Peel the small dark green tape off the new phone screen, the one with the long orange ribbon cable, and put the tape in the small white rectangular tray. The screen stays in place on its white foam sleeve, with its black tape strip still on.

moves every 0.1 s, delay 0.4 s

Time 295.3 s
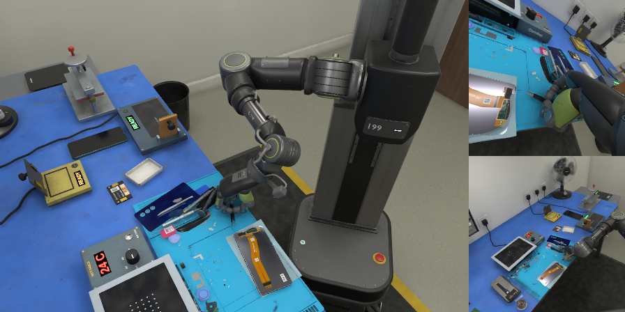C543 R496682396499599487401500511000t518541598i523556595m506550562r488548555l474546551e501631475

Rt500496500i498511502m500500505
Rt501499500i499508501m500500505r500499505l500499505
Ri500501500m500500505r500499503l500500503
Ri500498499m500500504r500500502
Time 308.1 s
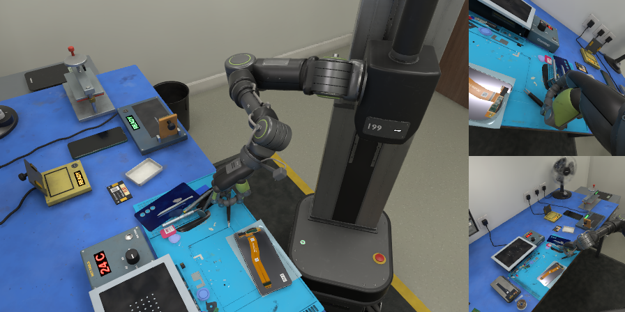C543 R495676397505599488401504490000t519545596i522558595m507550566r488547559l474545554e505637484

R500506499r500500503
R501506500500501500500
R501507500
R501507500500500500500
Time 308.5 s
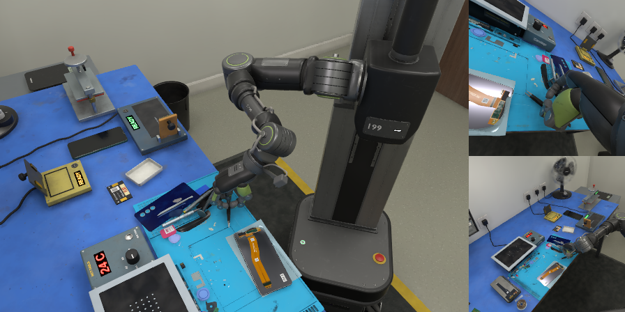C543 R495677396500599487400500499000t519540596i522562596m507549568r488546561l474544556e503634480

R501508500
R501507500
R501507500
R500505500
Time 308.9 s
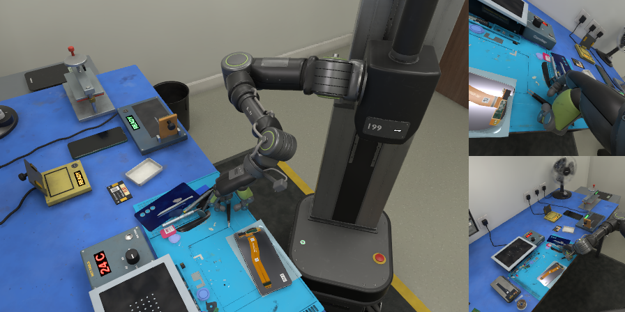C543 R495680396500599487400500500010t518533598i521568597m507550570r488546563l474544558e502634479

R500503500
hold
hold
Rt500503500i500497500
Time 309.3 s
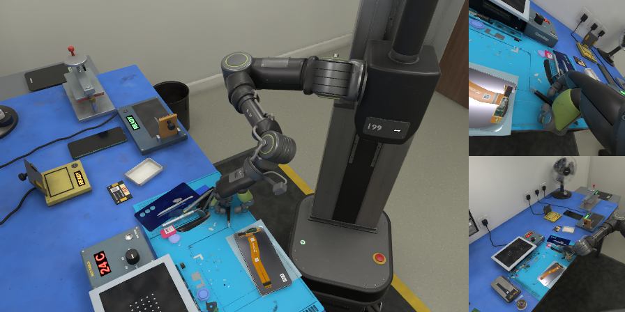C543 R495682396500599487400500500010t518533598i521568597m507550570r488546563l474544558e502634479

Rt500505500i500495500
R501501500
Ri501495499
Ri501495498
Ri501495498
Rt500504500i501495499
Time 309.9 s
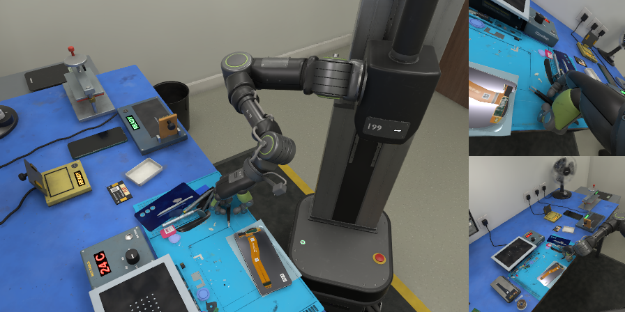C543 R494682396500599487400500500007t518535598i521565597m507550570r488546563l474544558e502634479

Rt500505499i500500501
Rt501503498i500498499
Rt501503497i500497498m500499499r500500499l500500499
Rt501504498i501494497m500499498r500500498
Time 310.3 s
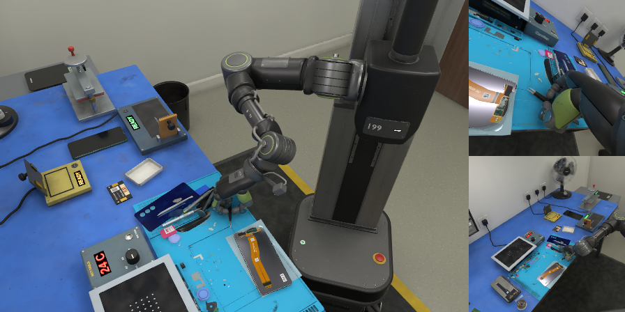C543 R495683396500599487400500500001t518538598i522560596m507550570r488546563l474544558e502634479

Rl500500498
hold
Rt501504498m500500499r500500499
Rt501505497i501496497m500500498r500500498l500501499
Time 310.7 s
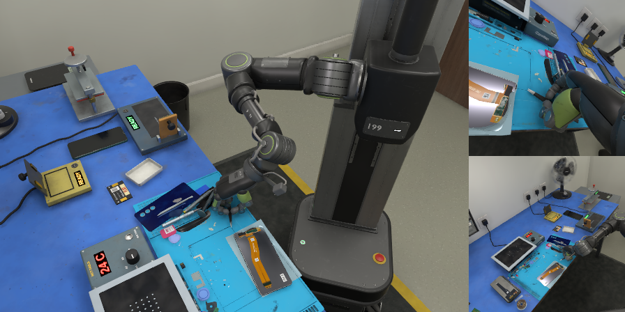C543 R495683396500599487400500500000t519540597i522559596m507550570r488546563l474544557e502634479

hold
Rt501507497i501495497
hold
R500502499t501508496i501494496m500500499r500500499l500500499
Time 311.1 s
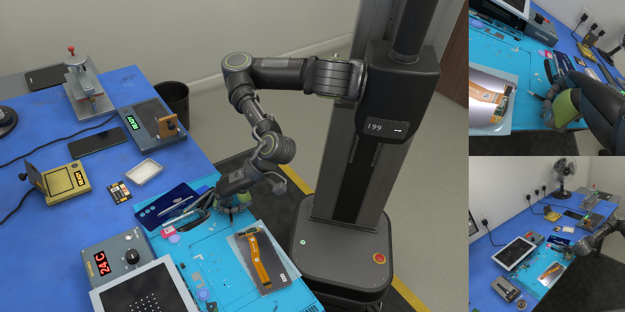C543 R495682396500599487400500500000t519540597i522557596m507550568r488546561l474544556e502634479

hold
Rt501509495i501493495m500500498
hold
R500501500t501510494i501492495r499501499l500500499
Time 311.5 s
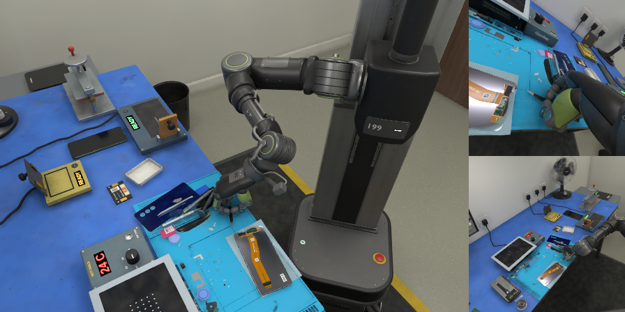C543 R495682396500599487400500500000t519541597i523557595m507550566r488546560l474545555e502634479

R500499500
R500496499
R501493500t503510494i501491494m500500499r500500499
R501492500
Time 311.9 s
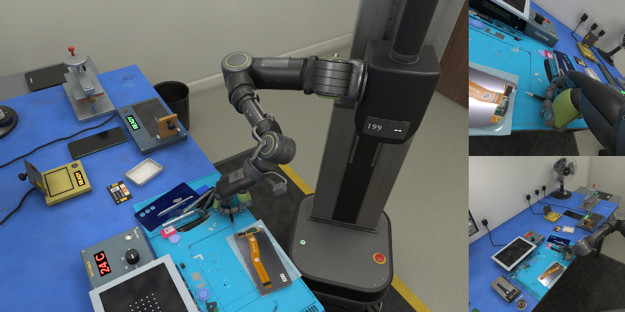C543 R495682396500599487400500500000t519541597i525556595m507550565r488546559l474545554e502634479

R501492500t504511493r500500499l500501499
R501493499t504512492i502490493m500501499r500500499
hold
hold
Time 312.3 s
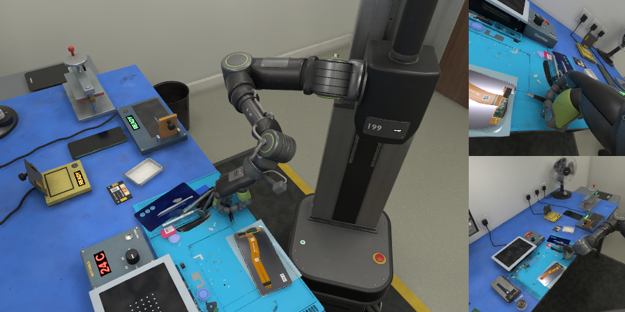C543 R495681396500599487400500500000t517542597i522556595m507550564r488547558l474545553e502634479

R500501500t504513491i502489492m500500499r500501499l500500499
Rt505514490
R501500500500499500500
R502498499500496500500
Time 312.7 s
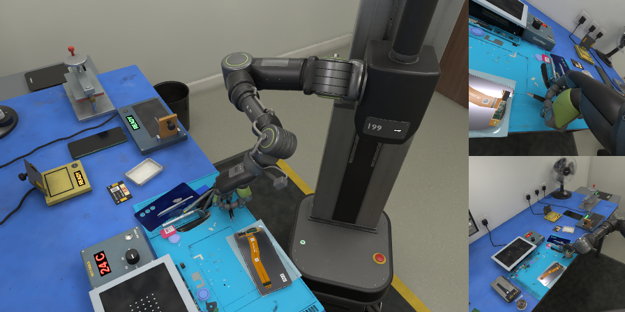C543 R495678396500599487400500500000t517542597i522556595m507550563r488547557l474545552e502634479

R503495498500491500500
R503492497500486500500
R504489496500483500500
R505488496500482500500
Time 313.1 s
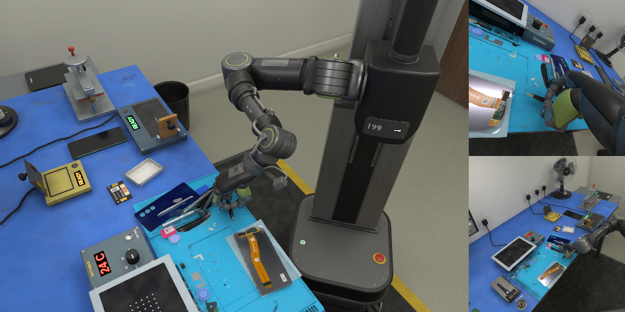C543 R495678396500599487400500499000t518542597i523556595m507550562r488548556l474546551e502634479

R505489496500481500500
R504489495499481500500
R504489495499481500500
R505489495500481500500
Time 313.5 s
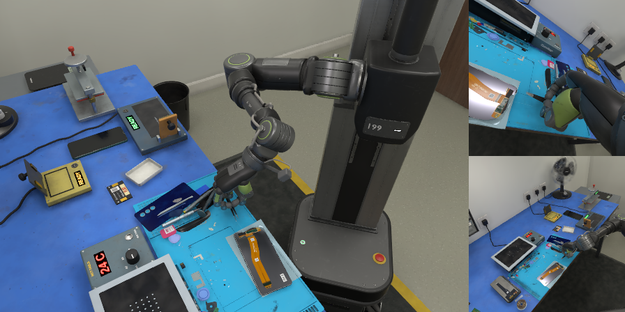C543 R496674395502599487402500482000t518542597i523556595m507550562r488548556l474545551e504636483

R505491496500481500500
R505495496500481500500
R505499496500482500500
R505500495500482500500
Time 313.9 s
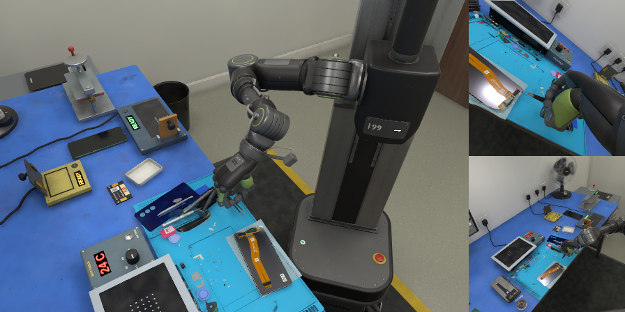C543 R497669393506599488410500457000t518542597i523556595m507550562r488548556l474545551e507639487

R504500495500482500500
R504500496499481500500
R505501496499481500500
R505501495500481500500
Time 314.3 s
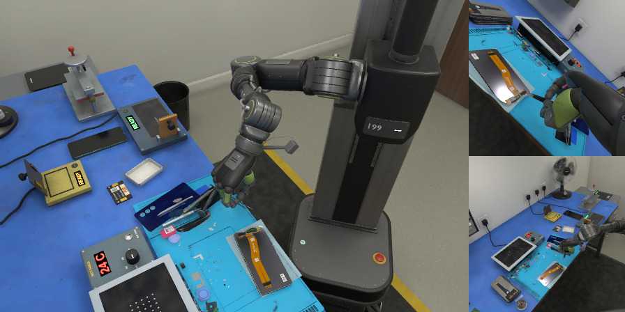C543 R499667391509599490424500435000t518542597i523556595m507550562r488548556l474545551e509641490

R505500495500481500500
R505500495500481500500
R505500496500482500500
R505501496500482500500
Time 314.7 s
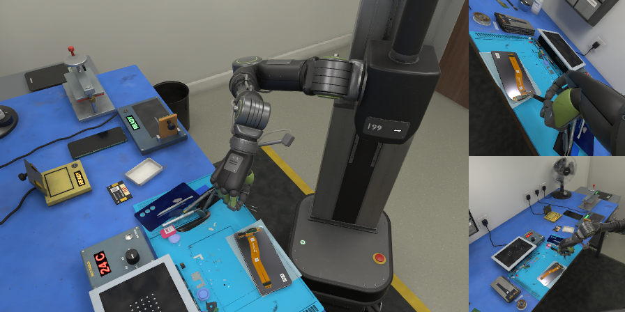C543 R501667390511599492444500417000t518542597i523556595m507550562r488548556l474545551e510642491

R505501495500482500500
R505501495500481500500
R505500496500481500500
R505500496500481500500
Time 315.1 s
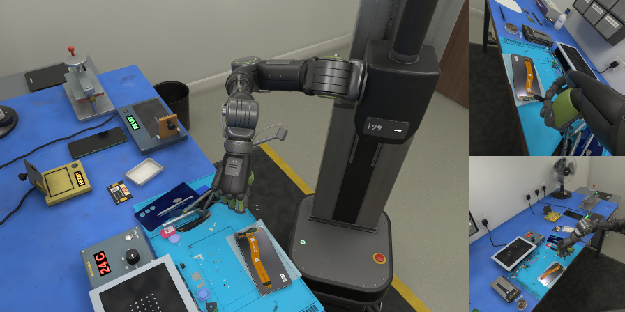C543 R503666388512599496468500405000t518542597i523556595m507550562r488548556l474545551e509641490

R505500495500482500500
R505501495501482501500
R505501495502482501500
R505500495504482502500
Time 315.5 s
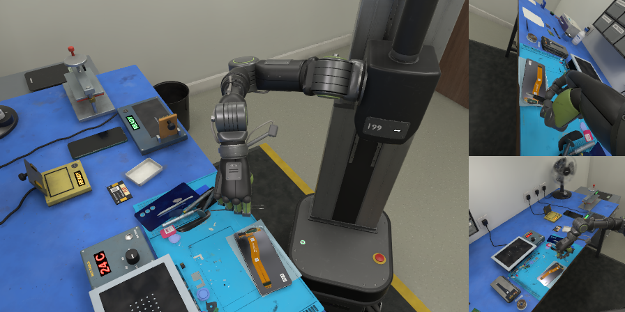C543 R504666386513599499494500400000t518542597i523556595m507550562r488548556l474545551e507640487

R506500495505482503500
R506500495505482504500
R506500495504482504500
R506500495504483504500
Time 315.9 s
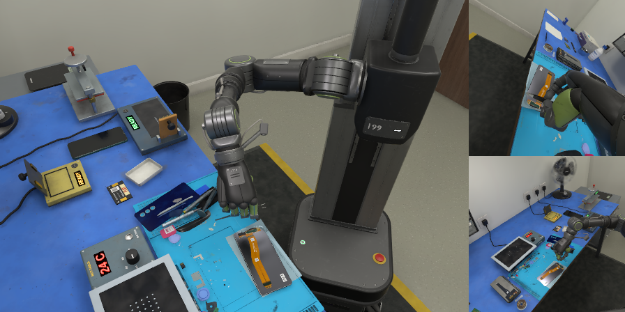C543 R506666384512599504520501402000t518542597i523556595m507550562r488548556l474545551e504636482

R506500495504483505500
R506501496504482505500
R506501496504482505500
R506501496503482506500
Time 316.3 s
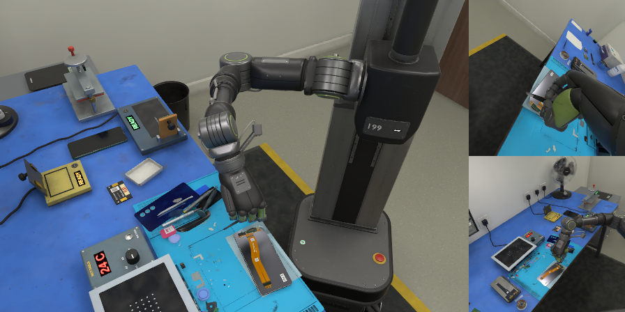C543 R508666382505599513544509410000t518542597i523556595m507550562r488548556l474545551e500629474

R507500495503483506500t506514489i502489491m500500499r500500499
R507500496502483506500
R506501496502482506500
R506502496502482506500
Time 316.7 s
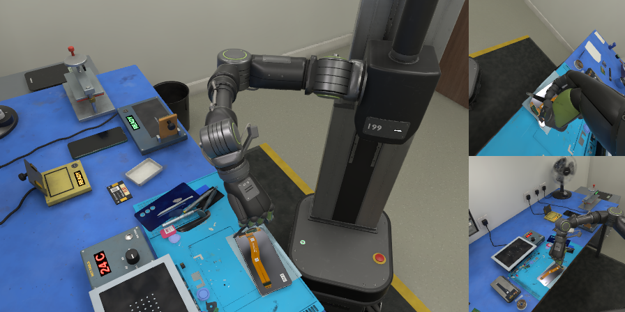C543 R510666381495598519564518425000t518542597i523556595m507550562r488548556l474545551e499623465

R506502496501483506500
R506503497500483506500
R506505497500482507500
R507507497500482507500
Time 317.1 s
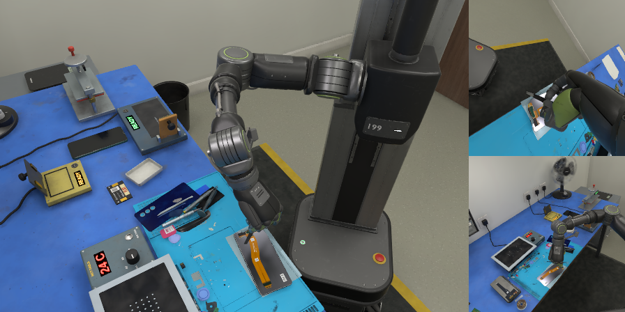C543 R512666379482596519578526444000t518542597i523556595m507550561r488548555l474545551e499618458

R506507496500482506500
R506506497499482506500
R506506497499482506500
R506506497498483506500
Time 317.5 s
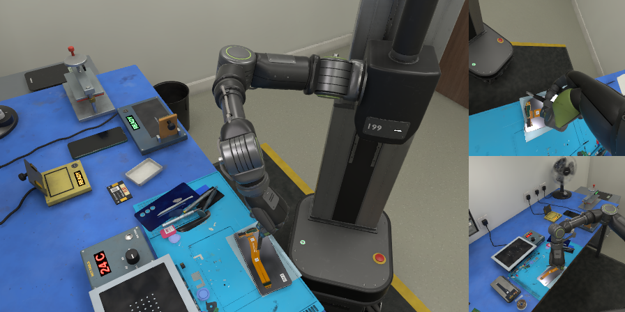C543 R513667377469594514587534465000t518542597i523556595m507550561r488548555l474545551e500615452

R506507497498483506500
R506507497497482506500
R506507498497482506500
R505506498497482505500
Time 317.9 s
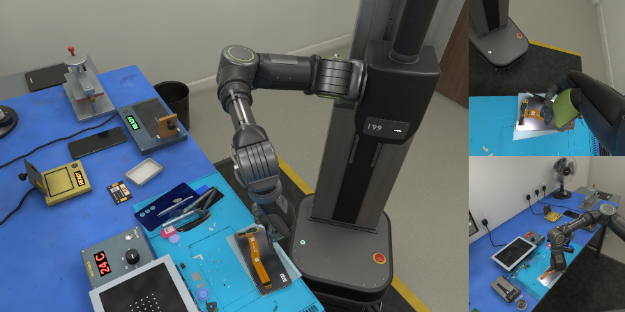C543 R515669376459591505590542487000t518542597i523556595m507550561r488548555l474545551e501613448

R505506498496482505500
R505506497496482505500
R505507498496482505500
R505507497496482504500
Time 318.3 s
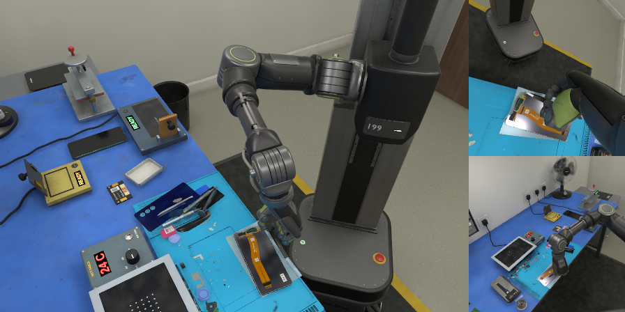C543 R517672374452587490587549508000t518542597i523556595m507550561r488548555l474545551e501612446

R505506498495483504500
R504505498496486503500
R503504499497490502500
R502503499498495501500
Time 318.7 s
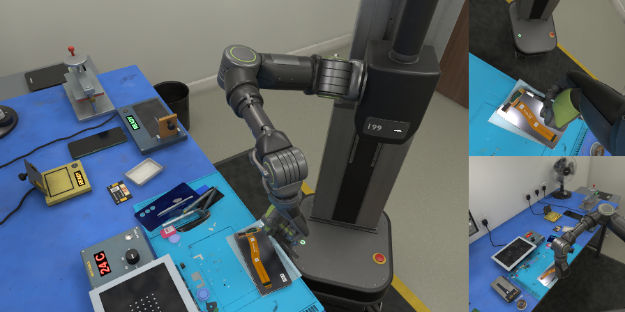C543 R519674373450583473578556527000t518542597i523556595m507550561r488548555l474545551e501612446

hold
hold
R500500500500500500500
hold
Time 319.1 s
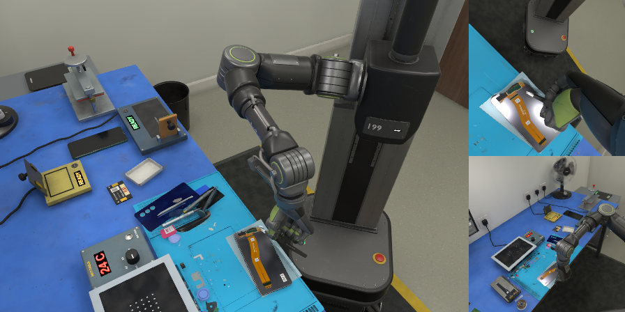C543 R520676371453579459569561538000t518542597i523556595m507550561r488548555l474545551e501612447

hold
R500503501
R498505502
R498506503
R498505503
R498504502
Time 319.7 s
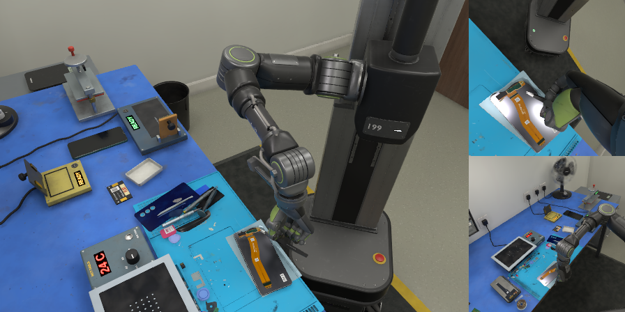C543 R520676371454578458569562539000t518542597i523556595m507550561r488548555l474545551e501613448

R499504501
Rt507515490
hold
hold
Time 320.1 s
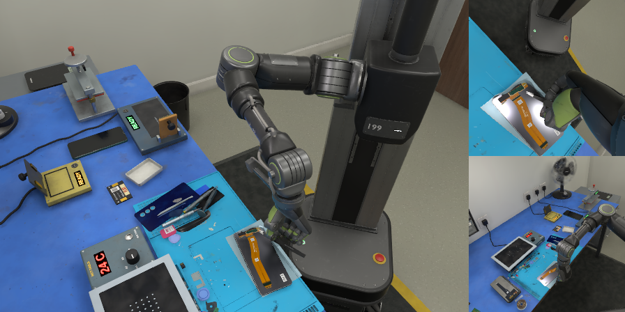C543 R519678372454578458569562539000t518542597i523556595m507550561r488548555l474545551e501613449

R500501500
R499503500
hold
hold
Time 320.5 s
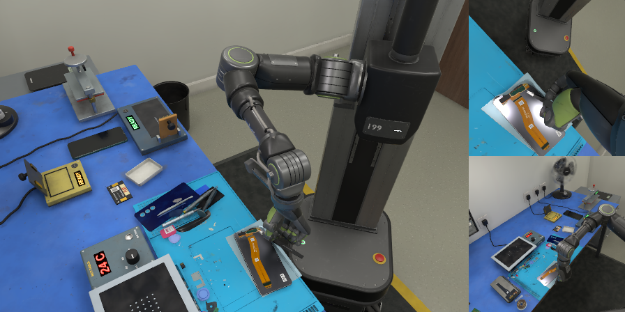C543 R519678372454578458569562539000t518541597i523556595m507550561r488548555l474545551e500614449

Rt503516489i502488491
hold
hold
R501501500
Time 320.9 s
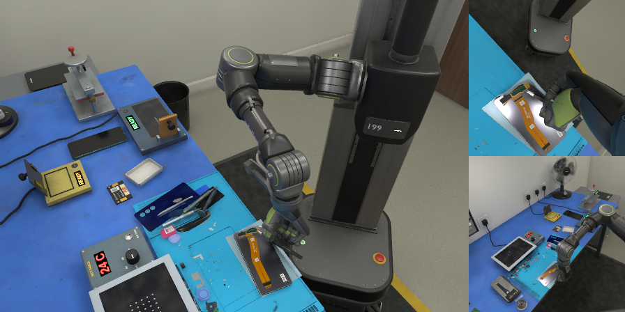C543 R519679372454578458569562539000t518542597i523556595m507550561r488548555l474545551e500614449

R501502500
hold
hold
hold
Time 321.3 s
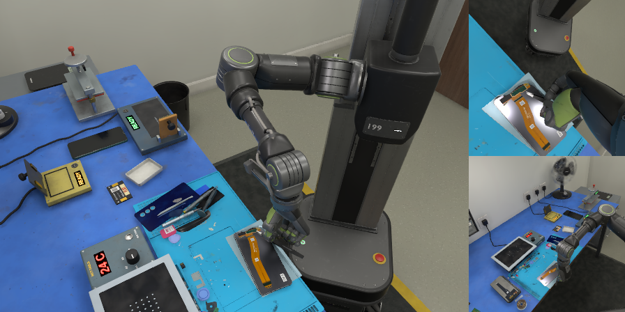C543 R519679372454578458569562539000t518542597i523556596m507550561r488548555l474545551e500614449

R500499500498500498500
R500498500496500495500
R500496500494500493500
R500496501494500492500
R499496501494500492500
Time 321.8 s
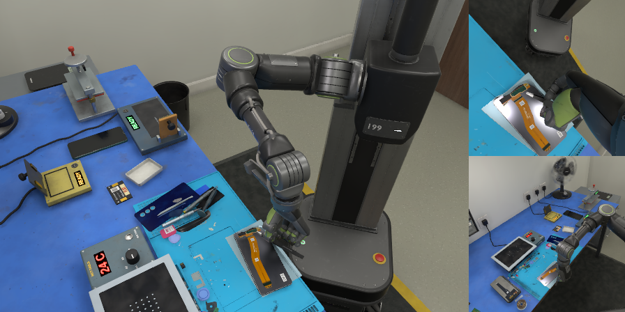C543 R519679372454578458569562539000t518542597i523556596m507550561r488548555l474545551e500614449

R499498501494500494500
R500499500496500496500
hold
hold
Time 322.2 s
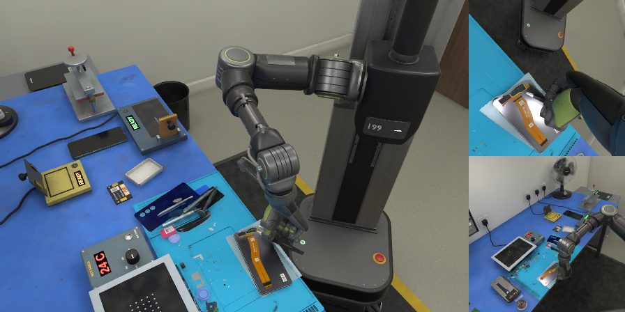C543 R519678372461579452574557534000t518542597i523556596m507550561r488548555l474545551e499617454

hold
hold
hold
hold
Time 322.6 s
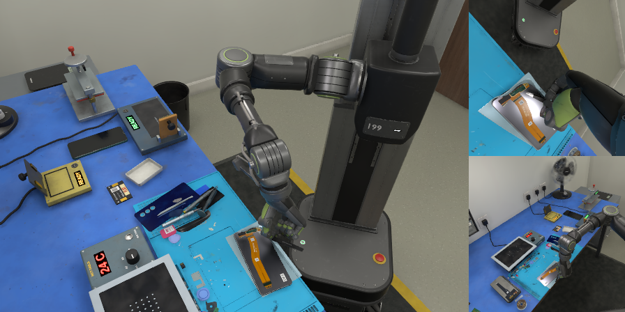C543 R518677372465578448577555531000t518542597i523556596m507550561r488548555l474545551e499619458

R501502501
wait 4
R500502500
R500502501
hold
R500501501
hold
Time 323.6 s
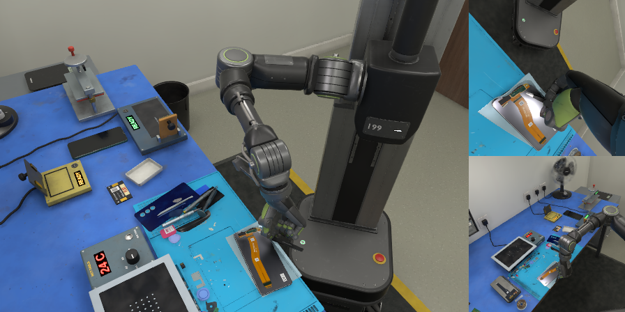C543 R518677373465578448577555531000t518542597i523556596m507550561r488548555l474545551e499619458

hold
hold
R501500500
hold
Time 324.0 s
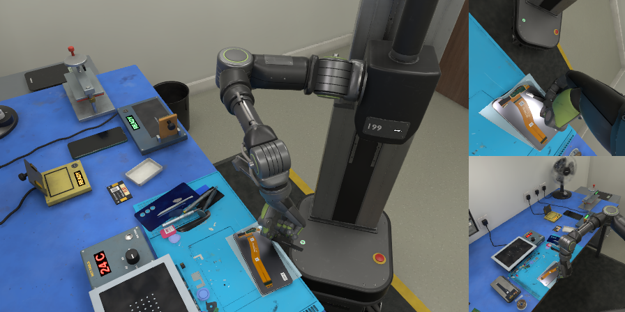C543 R518678373465578448577555531000t518542597i523556596m507550561r488548555l474545551e499619459

R500500501
R499500501
R499501501
R499501501
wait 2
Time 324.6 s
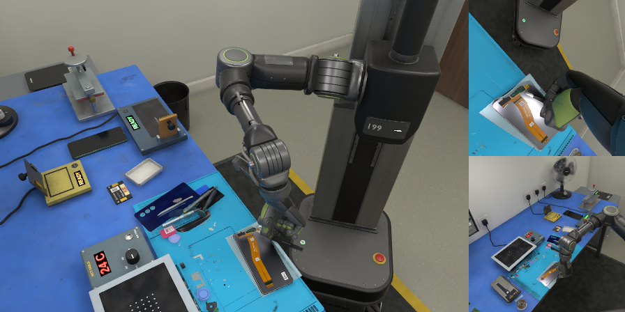C543 R518677373465578448577555531000t518542597i523556596m507550561r488548555l474545551e499620459

hold
hold
hold
R500501501
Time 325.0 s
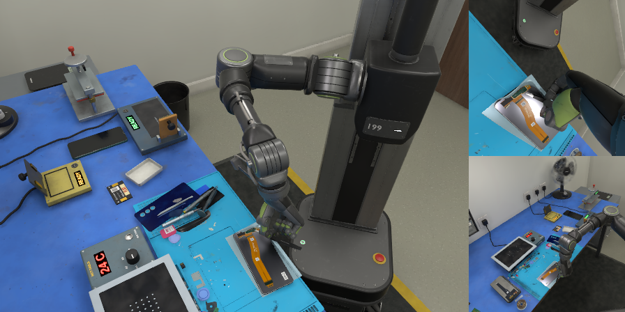C543 R518677374465578448577555531000t518542597i523556596m507550561r488548555l474545551e499620460

hold
R500501501
R500501501
hold
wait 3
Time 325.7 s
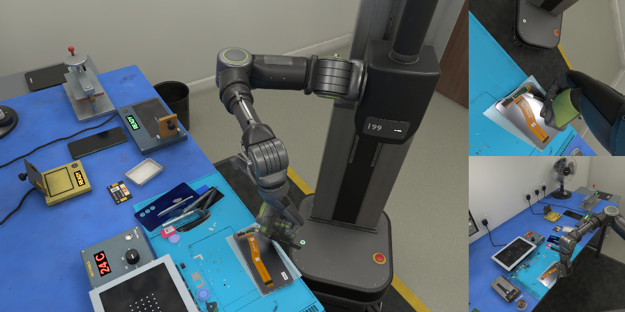C543 R517677374465578448577555531000t518542597i523556596m507550561r488548555l474545551e499620460

R500500500
hold
R500499501
hold
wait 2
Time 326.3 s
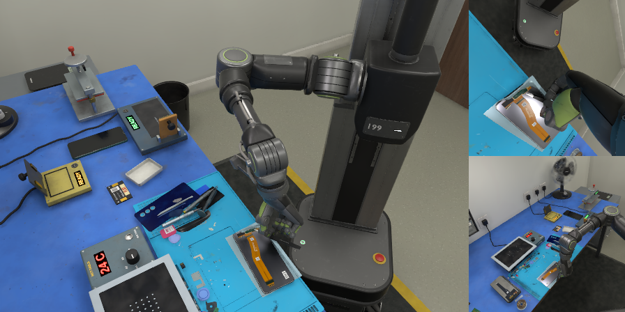C543 R517677374465578448577555532000t518542597i523556596m507550561r488548555l474545551e499620460

R501500500
R501497500e500497499
R500493500e500492499
R500488500e500486499
R501482500e500480499
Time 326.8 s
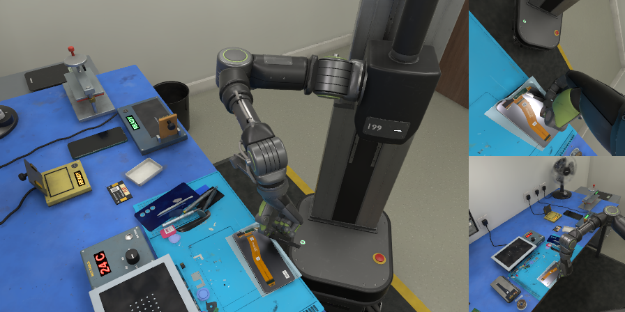C543 R517677374465578448577555531000t518542597i523556596m507550561r488548555l474545551e499620461

R501477500e500475499
R501472500e500474499
R500470500e500474499
R501472500e500475499
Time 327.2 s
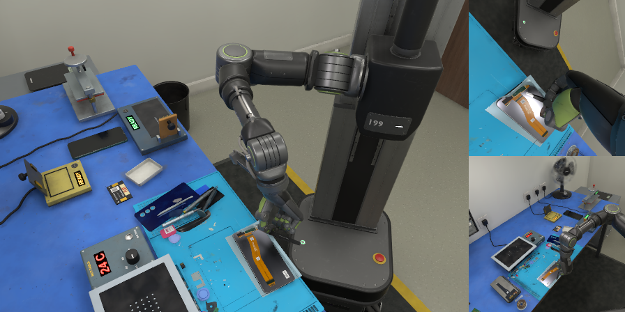C543 R517673374465578448577555531000t518542597i523556596m507550561r488548555l474545551e499618461

R501475500e500475499
R501476500e500475499
R500476500e500475499
R500477500e500475499
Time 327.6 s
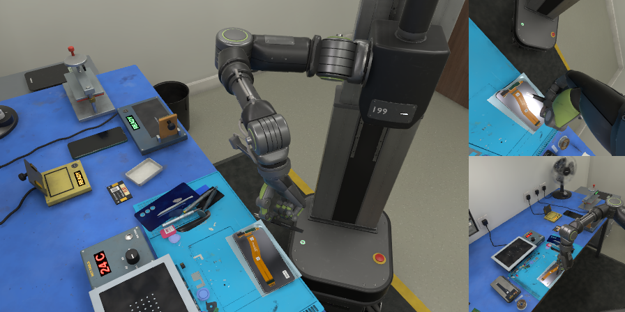C543 R517661374465578448577555531000t518542597i523556596m507550561r488548555l474545551e499608461

R501477500e500475499
R501477500e500476499
R501476500e500476499
R501477500e500475499
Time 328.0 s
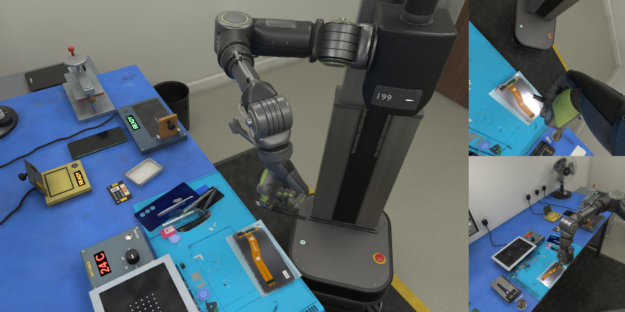C543 R517651374465578448577555532000t518542597i523556596m507550561r488548555l474545551e499597461

R501476500e500475499
R501477500e500476500
R501477500e500476500
R500478500e500475499
